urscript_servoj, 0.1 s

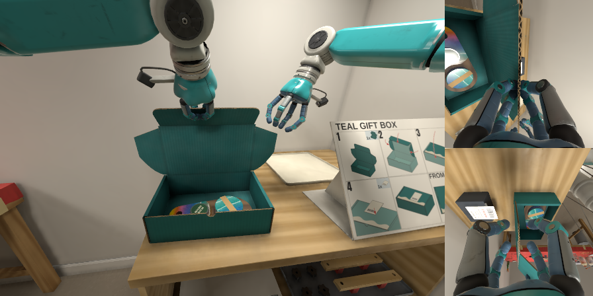R joints 72 43 -49 60 96 -89 -107, 589 -220 252, 0 41 -91, -71 64 29, 45, tips 0 -29 123, 29 0 123, 0 29 123, -29 0 123. L joints 81 25 -66 98 39 -91 -51, 548 9 290, 72 -3 -69, 50 71 49, 2, tips 0 8 122, 7 0 123, 0 -7 123, -8 0 123. Torso joints 557. Base. Camera 169 -9 341, 93 -9 -35, -10 -100 0
servoj([1.2557, 0.7542, -0.8585, 1.0451, 1.6727, -1.5562, -1.8667]) # right
rq_move(165) # right
set_thumb([0.000, -0.029, 0.123]) # right
set_index([0.029, 0.000, 0.123]) # right
set_middle([0.000, 0.029, 0.123]) # right
set_ring([-0.029, 0.000, 0.123]) # right
servoj([1.4214, 0.4287, -1.1554, 1.7081, 0.6748, -1.5857, -0.8841]) # left
rq_move(251) # left
set_thumb([0.000, 0.008, 0.122]) # left
set_index([0.007, 0.000, 0.123]) # left
set_middle([0.000, -0.007, 0.123]) # left
set_ring([-0.008, 0.000, 0.123]) # left
set_torso([0.557])
set_base([0.000, 0.000, 0.0000])

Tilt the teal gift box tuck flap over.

servoj([1.2552, 0.7548, -0.8583, 1.0469, 1.6728, -1.5561, -1.8659]) # right
set_middle([0.000, 0.030, 0.123]) # right
servoj([1.4239, 0.4308, -1.1532, 1.7166, 0.6780, -1.5934, -0.8817]) # left
rq_move(255) # left
set_thumb([0.000, 0.009, 0.122]) # left
set_base([0.000, 0.000, 0.0002])
